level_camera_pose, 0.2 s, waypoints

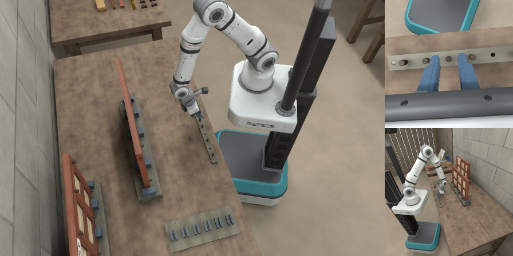R 27 1258 948, 38 92 10, 27 0 -96, 24. Base. Camera 1334, 0 82 57, 100 0 0
R507814487538592510527500404024 B500500500

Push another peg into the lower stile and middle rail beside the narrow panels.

R507815487539591511527500404024 B501500500
